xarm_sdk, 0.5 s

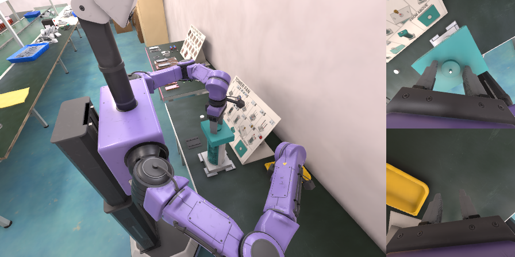R 501 -269 103, 0 -1 -100, -83 -55 0, 38. L 366 3 257, 0 0 -100, -72 -69 1, 55. Base. Camera 113 -530 812, 19 70 -69, 94 -33 -7
right.set_servo_cartesian([501.2, -269.0, 102.8, 179.9, -0.3, -56.3])
right.set_gripper_position(339)
left.set_servo_cartesian([366.1, 3.2, 256.6, 179.7, 0.1, -46.3])
left.set_gripper_position(499)
base.move(0.0, 0.0, 0.0)

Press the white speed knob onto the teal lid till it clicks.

right.set_servo_cartesian([501.2, -268.8, 102.7, 179.9, -0.3, -56.3])
left.set_servo_cartesian([368.6, 17.0, 290.6, 179.7, 0.2, -50.6])
